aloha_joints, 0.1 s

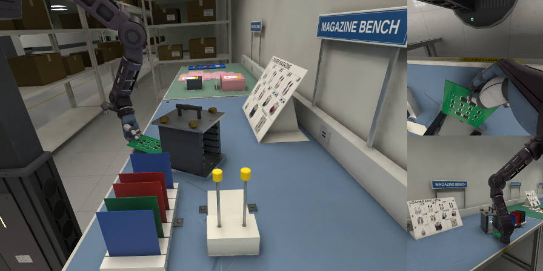R joints 32 45 -109 79 61 -70 12, 108 -335 50, -74 -64 -20, 8 21 -97, 0, tips 13 36 104, 20 43 105, 6 44 105, -8 35 48, -18 34 44. Torso joints 929. Base. Camera -647 -610 415, 90 3 -43, 1 -100 -6
[0.565, 0.783, -1.909, 1.370, 1.067, -1.217, 0.202, 0.00, 0.013, 0.036, 0.104, 0.020, 0.043, 0.105, 0.006, 0.044, 0.105, -0.008, 0.035, 0.048, -0.018, 0.034, 0.044, 0.929, 0.000, 0.000, 0.000]

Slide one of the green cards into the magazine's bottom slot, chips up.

[0.544, 0.787, -1.881, 1.262, 1.074, -1.177, 0.229, 0.00, 0.019, 0.071, 0.081, 0.014, 0.024, 0.094, 0.003, 0.025, 0.093, -0.008, 0.035, 0.048, -0.018, 0.034, 0.044, 0.929, 0.000, 0.000, 0.000]
